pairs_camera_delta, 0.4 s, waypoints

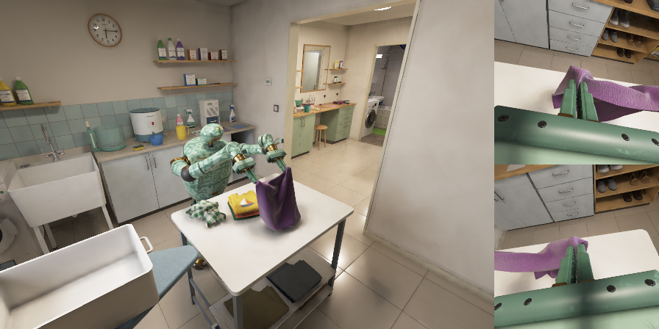R 39 80 1122, 56 76 -33, -74 27 -62, 4. L 206 26 1242, 47 79 -40, -83 23 -52, 4. Base. Camera 1637, -2 -92 -40

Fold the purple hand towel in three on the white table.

R: position x=+1 y=-1 z=-1 rotation rx=+0.0 ry=+0.1 rz=+0.0 grip=-1 | L: position x=+1 y=+0 z=-1 rotation rx=-0.1 ry=-0.1 rz=-0.1 grip=-1 | base forward=+0 left=-1 turn_left=+0.1
